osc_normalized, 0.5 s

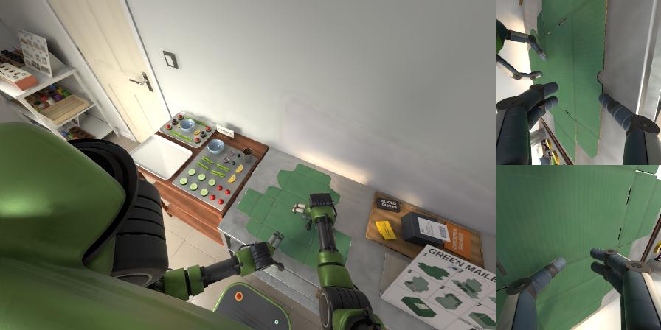R 561 10 901, 14 48 -87, -8 88 47, 36, tips 0 -27 145, 12 26 146, -12 26 146. L 376 56 904, 76 -13 -64, -63 11 -77, 60, tips 0 39 146, 12 -38 146, -12 -38 146. Base. Head 29 53. Camera 97 37 1813, 52 29 -80, 49 -87 0

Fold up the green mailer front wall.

[-0.004, 0.003, -0.127, 0.020, -0.008, -0.003, 0.43, 0.000, 0.000, 0.000, 0.000, 0.000, 0.000, 0.000, 0.000, 0.000, 0.006, 0.003, -0.020, 0.000, 0.000, 0.000, 0.05, 0.000, 0.000, 0.000, 0.000, 0.000, 0.000, 0.000, 0.000, 0.000, 0.000, 0.000, 0.000, 0.000, 0.000]
